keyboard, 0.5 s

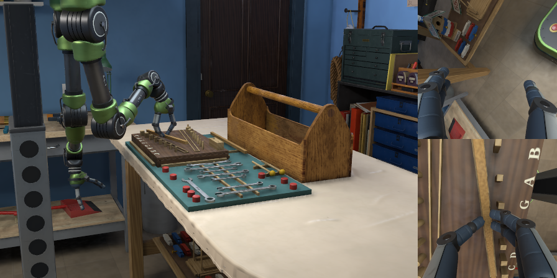R -191 478 2092, -1 100 -9, -87 -6 -49, 8, tips 0 -13 145, 12 11 146, -12 12 146. L -574 848 2322, 49 84 22, -52 49 -70, 126, tips 0 75 145, 12 -74 147, -12 -74 147. Base. Camera 1528, 0 23 97, 100 0 0

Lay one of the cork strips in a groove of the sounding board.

R> f3 x8
